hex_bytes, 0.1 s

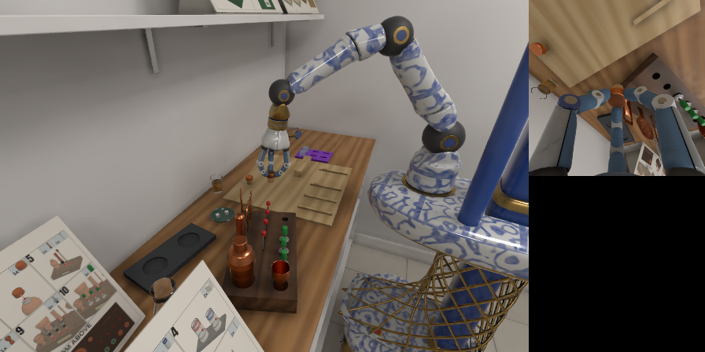R 17 438 804, -12 99 -1, 9 0 -100, 24, tips 0 -19 146, 17 10 146, -18 10 146. Base. Camera 616, -1 49 87, 100 1 0

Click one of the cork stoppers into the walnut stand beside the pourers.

83A92281D7F67F77D2EFA8007F3806800800800800800800800800800
